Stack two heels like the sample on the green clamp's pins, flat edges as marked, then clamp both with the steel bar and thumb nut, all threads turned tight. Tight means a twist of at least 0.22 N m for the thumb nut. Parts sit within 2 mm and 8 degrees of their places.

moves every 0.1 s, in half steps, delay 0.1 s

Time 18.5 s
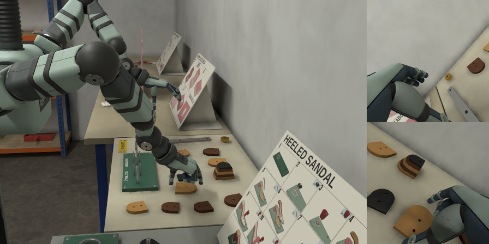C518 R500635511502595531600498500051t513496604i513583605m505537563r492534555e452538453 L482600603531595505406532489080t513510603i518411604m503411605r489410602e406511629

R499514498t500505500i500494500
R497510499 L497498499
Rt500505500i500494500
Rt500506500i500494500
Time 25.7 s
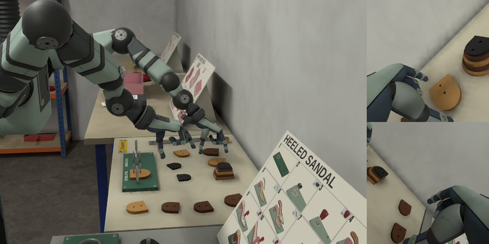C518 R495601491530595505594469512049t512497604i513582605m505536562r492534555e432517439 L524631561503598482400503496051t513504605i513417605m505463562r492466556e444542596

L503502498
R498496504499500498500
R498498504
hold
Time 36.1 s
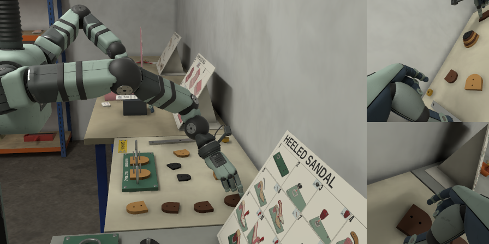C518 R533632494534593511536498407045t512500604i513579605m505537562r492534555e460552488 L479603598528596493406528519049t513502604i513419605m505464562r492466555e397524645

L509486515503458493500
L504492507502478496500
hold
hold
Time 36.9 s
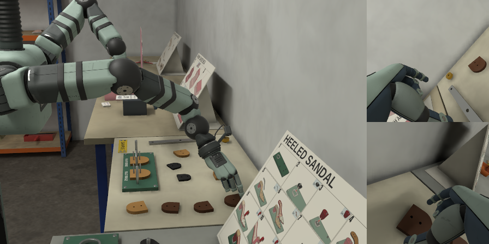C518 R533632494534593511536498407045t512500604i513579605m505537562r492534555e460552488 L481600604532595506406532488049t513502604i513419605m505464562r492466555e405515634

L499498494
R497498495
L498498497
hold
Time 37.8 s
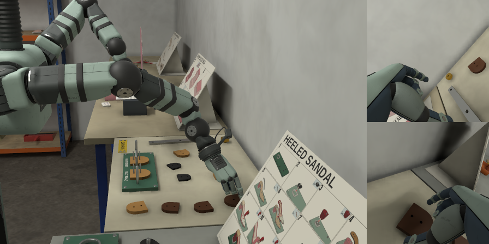C518 R534634494534593511535498406045t512500604i513579605m505537562r492534555e460554489 L481600603532595506406532488049t513502604i513419605m505464562r492466555e406514633

R498516497t500507500i500494500
R496510498t500507500
Rt500506500i500494500
Rt500506501i500494500
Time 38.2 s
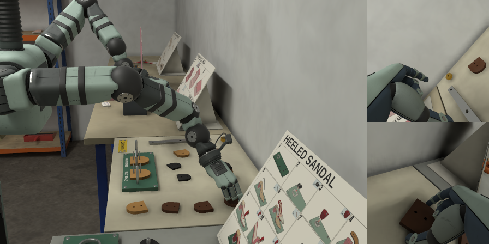C518 R534638494534593511535498406039t513504604i513574605m505537562r492534555e460557490 L481600603532595506406532488049t513502604i513419605m505464562r492466555e406514633

hold
Rt499501500i500499500
Rt499505500i500495500
Rt500511500i501490500m500500498r500500498
Rt500516499i501485499m500500497
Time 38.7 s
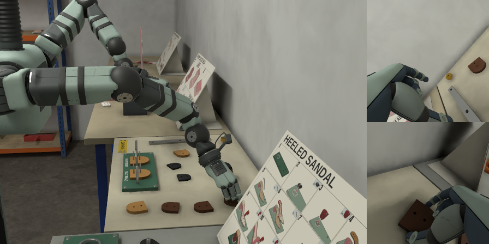C518 R534638494534593511535499406036t513505604i513571605m505537562r492534555e460557490 L481600603532595506406532488049t513502604i513419605m505464562r492466555e406514633

Ri501487499r500500497
R498500497t500518498i501486498m500500497
R490484499497490499500t500517499r500500498
R479468504497478499500m500500497r500500498
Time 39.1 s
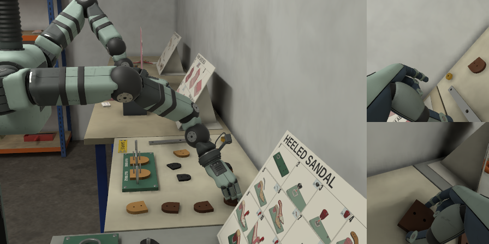C518 R534638494534593511535499406034t513506604i513569605m505537559r492534552e460557489 L481600603532595506406532488049t513502604i513419605m505464562r492466555e406514633

R462464514500456500500i501485498r500500498e496436425
R447470521500438500500e490438403
R437478524500428500500m500500498r500500498e482442406
R437484527501426502500
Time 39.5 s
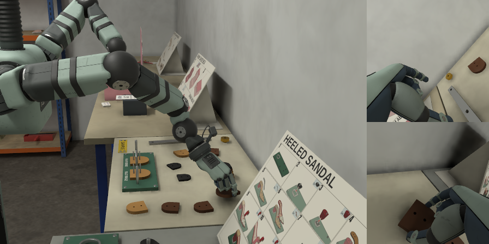C518 R527632497529593520561497421033t513507605i513569605m505537556r492534550e459544475 L481600603532595506406532488049t513502604i513419605m505464562r492466555e406514633

R438486529501426502500
R438486529500424500500m500501498r500501498
R438486529500424500500
R440486528501424502500
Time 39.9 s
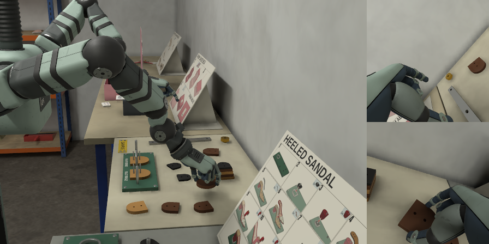C518 R513629504514594532594498465034t513507605i512569605m505537554r492534548e453535458 L481600603532595506406532488049t513502604i513419605m505464562r492466555e406514633

R441486529501424502500
R439488530503424501500t501516498r500501500
R439488530503424501500
R439486530500424500500e491502482
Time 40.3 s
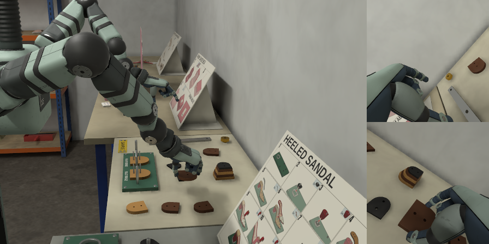C518 R499626511495593535598498519034t513507605i512569605m505538553r492535547e448533447 L481600603532595506406532488049t513502604i513419605m505464562r492466555e406514633

R440486532500424500500e498500497
R440486532500424500500e505498511
R440486532500424500500e510494524
R438486533501424502500e515492536
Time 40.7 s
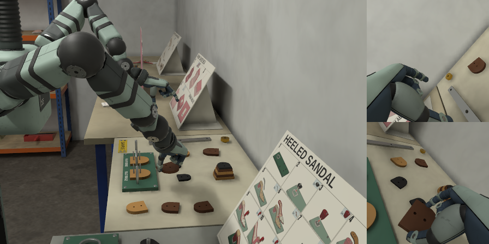C518 R486623517477593527573498569034t513507604i512569605m505538553r492536547e447532445 L481600603532595506406532488049t513502604i513419605m505464562r492466555e406514633

R437486534498426501500e517492543
R437488534498426501500
R440490532500430500500
R445496529501436502500
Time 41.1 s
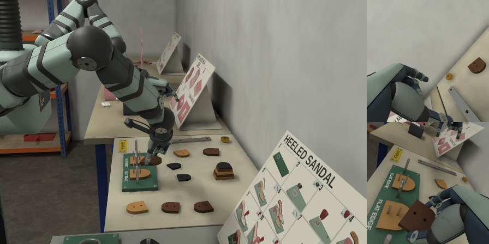C518 R472621524466593510525498597034t513507604i512569605m505538553r492536547e450530454 L481600603532595506406532488049t513502604i513419605m505464562r492466555e406514633

R458506523501452502500
R473514514500470500500
R486512504500486500500
hold
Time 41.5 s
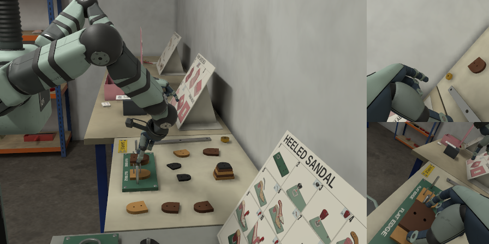C518 R463622529464593498489498599034t513507604i512569605m505538553r492536547e453530464 L481600603532595506406532488049t513502604i513419605m505464562r492466555e406514633

hold
hold
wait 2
R500498500
hold
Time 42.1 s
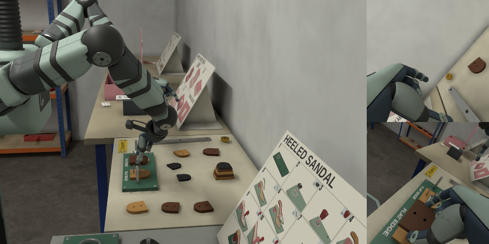C518 R463622529464593497487498599034t513507604i512569605m505538553r492536547e453530465 L481600603532595506406532488049t513502604i513419605m505464562r492466555e406514633

R498498501
hold
hold
hold
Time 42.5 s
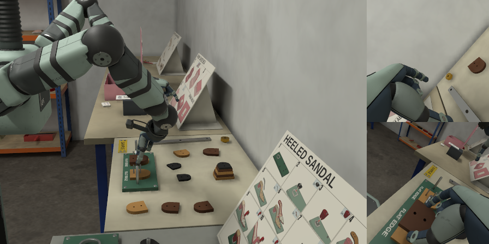C518 R463622529464593497487498599034t513507604i512569605m505538553r492536547e453530465 L481600603532595506406532488049t513502604i513419605m505464562r492466555e406514633

R498504497496500498500
R498508497493500497500
R499510498494500499500
R499510498
R499512498
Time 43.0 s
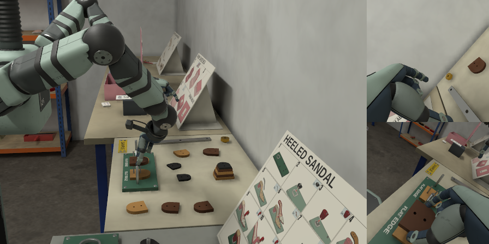C518 R463624529465593494487501599034t513507604i512569605m505538553r492536547e453530467 L481600603532595506406532488049t513502604i513419605m505464562r492466555e406514633

R499514498
R497520499
R497526499
R497528499
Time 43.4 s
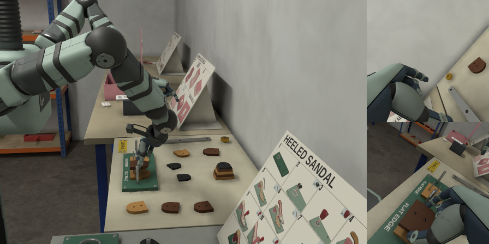C518 R463627529465593494487501599034t513507604i512569605m505538553r492536547e455532468 L481600603532595506406532488049t513502604i513419605m505464562r492466555e406514633

R499526498
R498516497
R496504498
hold
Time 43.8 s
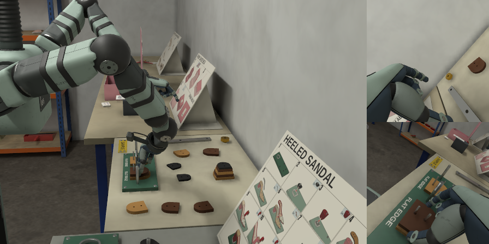C518 R463632529465593494487501599034t513507604i512569605m505538553r492536547e456536469 L481600603532595506406532488049t513502604i513419605m505464562r492466555e406514633

hold
Rt502512499i501489499
R497498499t500504500i500496500
Rt500499500i500501500
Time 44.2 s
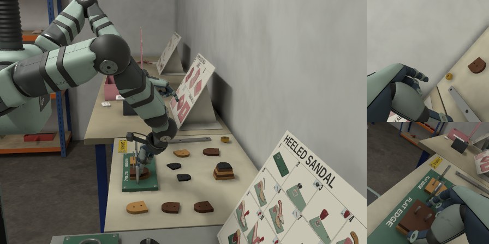C518 R463632529465593494487501599034t513507604i512570605m505538553r492536547e456535469 L481600603532595506406532488049t513502604i513419605m505464562r492466555e406514633

hold
Rt500499500i500501500
R499496498 L501500497t500499500i500501500
R499474498t500497500i500503500 L515510491503502505500
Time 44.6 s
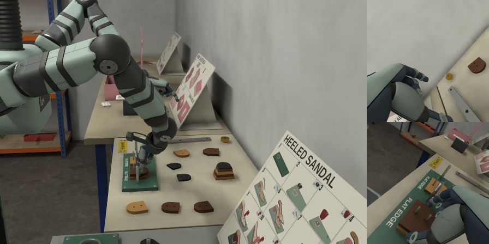C518 R463632529465593494487501599037t513505604i512571605m505538553r492536547e456535469 L481600603532595506406532488048t513502604i513419605m505464562r492466555e406514633

R501448497t500494500i500507500m500499503r500499502 L533524482508504509500
R505420490503508498500t500496500i500506500m500499506r500499504 L553540472512504512500
R512404478504520495500m500499506r500498505 L569552463515506517500
R528414457508544490500m500500505r500499505 L579558456518508517500
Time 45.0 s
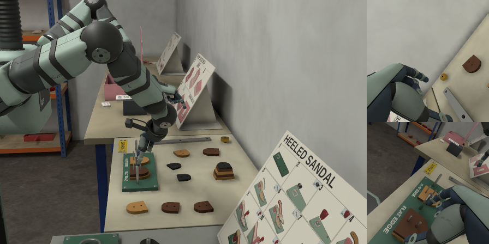C518 R464620528466594497491500600044t513501604i512577605m505537557r492535550e453529465 L490607599525596511404526492047t513502604i513420605m505464562r492466555e416515626

R541436437511564484500m500500504r500499504 L580560455518508517500
R547458427514576480500r500500503e433488386 L580560455519508516500
R546472430510578478500t500501500e435500402 L580560458519506516500
R545480432507578477500e440502424 L575558461519506516500
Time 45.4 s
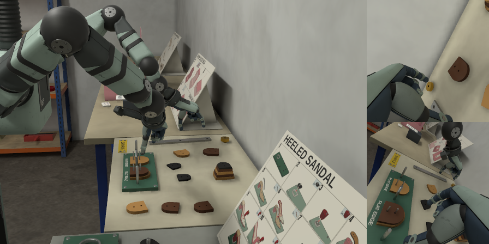C518 R474608515481597518538491592044t513500604i512578605m505536562r492534555e439520445 L508621590513596523401513501047t513501604i513420605m505464562r492466555e434524608

R546482434501576476500e448498445 L569554467518506515500
R547480436499576475500e460494469 L555542475513506510500
R546480437496578474500e475484494 L537528484509504506500
R543480441493576476500e496470524 L517512494
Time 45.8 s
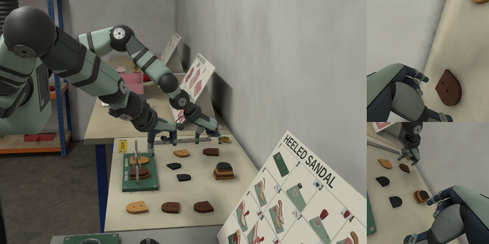C518 R485604501510597522579479557044t513501604i512578605m505536562r492534555e427520431 L521631583504594534400502506047t513501604i513420605m505464562r492466555e444540591

R542482446490570480500 L504502500
R534484460491556485500
R525488473491538489500
R513492487494520494500
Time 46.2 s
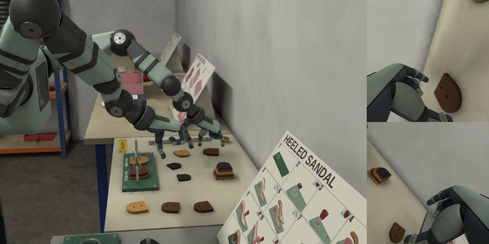C518 R494601489530595507594470517044t513501604i512578605m505536562r492534555e427512440 L523632583504594535400502506047t513501604i513420605m505464562r492466555e445543588

R502496496498508497500
hold
R498500501
hold
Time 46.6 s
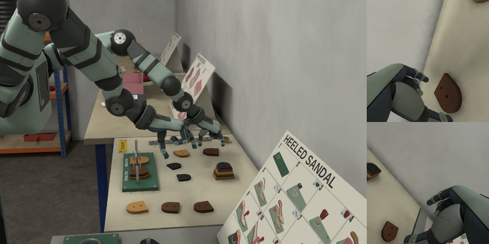C518 R495600488532595503594468512044t513501604i512578605m505536562r492534555e429509445 L523632582504594535400502506047t513501604i513420605m505464562r492466555e445543588

hold
L498500504
R498498504 L497500507
hold
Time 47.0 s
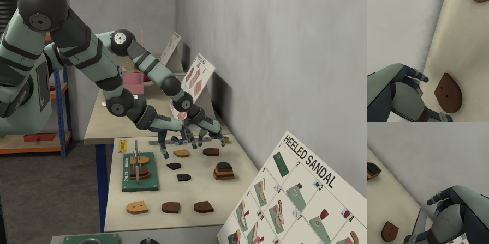C518 R496600488532595503594468512044t513501604i512578605m505536562r492534555e429509445 L523633583504594535400502506047t513501604i513420605m505464562r492466555e445543588

hold
hold
L493510497502504499500
L491522494503508501500
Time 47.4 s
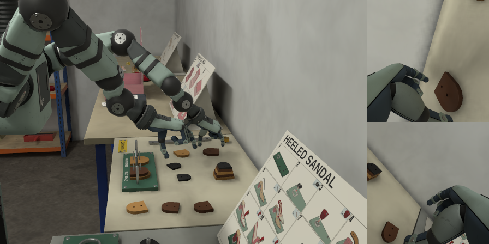C518 R496600488532595503594468512044t513501604i512578605m505536562r492534555e429509446 L523633583504594535400502507047t513501604i513420605m505464562r492466555e445543588

L493526493
L496522498t500498500i500502500
L496516500t500494500i500505500
R497498502 L498508501
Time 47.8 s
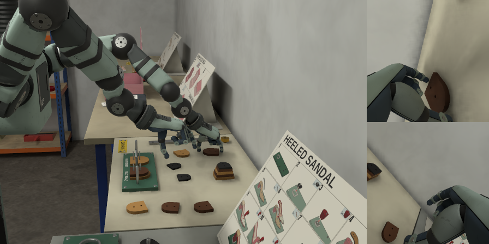C518 R496600488532595503594468512044t513501604i512578605m505536562r492534555e429509446 L522638582505593536400501510045t513501604i513421605m505464562r492466555e446546587

L498504501t500494500i500505500
Lt501494500i500505500
Li500505500
Lt502494501i500505500
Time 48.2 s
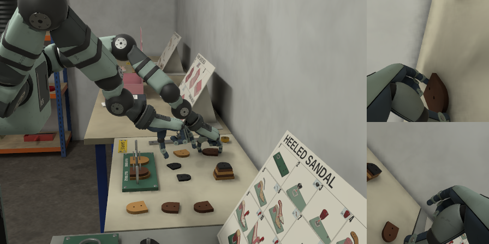C518 R495600488532595503594468512044t513501604i512578605m505536562r492534555e429509446 L522639582505593536400501510039t511497604i513427605m505464562r492466555e446547587

Li500505500
Lt502496501i500502500
Lt502490500i500507500m500500499r500500499
Lt502485499i501512499m500500497r500500497
Lt502483499i501514499
Lt502483499i501514498m500500497
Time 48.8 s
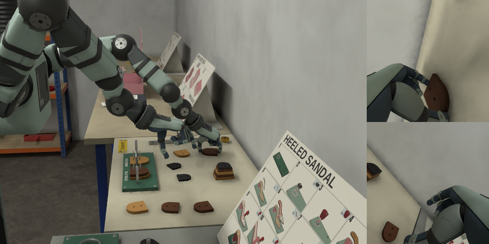C518 R495600488532595503594468512044t513501604i512578605m505536562r492534555e429509446 L522639582504593536400501510036t511496604i513430605m505464561r492466554e446547587

Li501515498m500500497r500500498
Lt503483499r500500498
Lm500500497r500500498
hold
Lm500500497r500500498
L497500502499502498500
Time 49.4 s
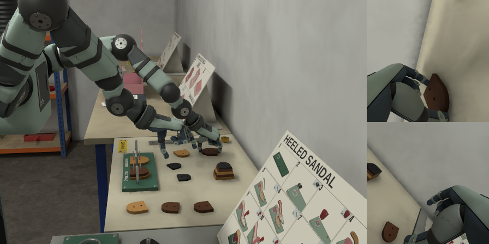C518 R495600488532595503594468512044t513501604i512578605m505536562r492534555e429509446 L522639582505593536400501510036t511495604i513431605m505464556r492466550e446547587

L490484499499512498500
L481468495499524498500m500499499r500499498
L465464489501542497500
L447470483500560500500e476446560
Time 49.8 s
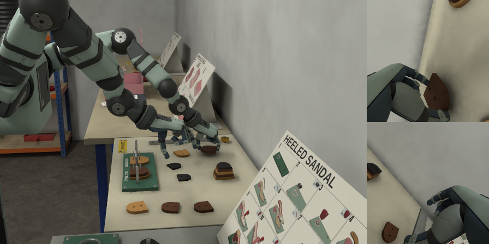C518 R496600489532595503594468512044t513501604i512578605m505536562r492534555e429509446 L520635581510593535403502522036t512495604i513430605m505463554r492465548e445542590

L439476481500570500500
L441482480499574498500t500483499m500499499r500499499
L441486480500576500500
L442486479500576500500
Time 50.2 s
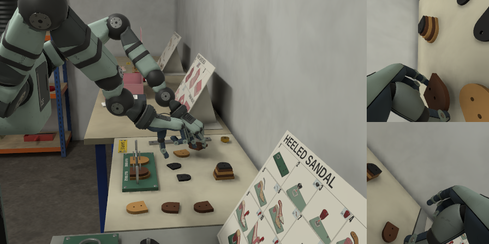C518 R495600489532595503594468512044t513501604i512578605m505536562r492534555e429509446 L508630576526593526426502568036t512495604i513430605m505462553r492464547e439531602

L442486479500576500500
L442486479500574500500
L441488480500574500500
L444488481500576500500
